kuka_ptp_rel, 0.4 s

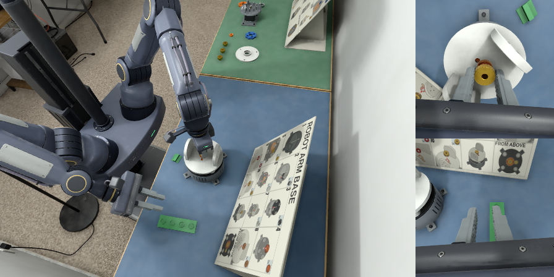R joints -38 -2 -46 134 86 8 59, 446 -219 137, 74 28 -62, 35 -94 0, 22. L joints -21 41 16 83 -28 72 96, 472 -2 116, 0 0 -100, -75 66 0, 29. Torso joints 467. Base. Camera 728 -330 813, -31 45 -84, 89 45 -9

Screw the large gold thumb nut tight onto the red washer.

R: PTP_REL {A1 -0.02, A2 -0.10, A3 0.03, A4 0.05, A5 -0.10, A6 -0.08, A7 0.08}
L: PTP_REL {A1 6.21, A2 1.57, A3 9.99, A4 0.16, A5 -6.31, A6 2.50, A7 -40.72}
L: GRIP(0.3)
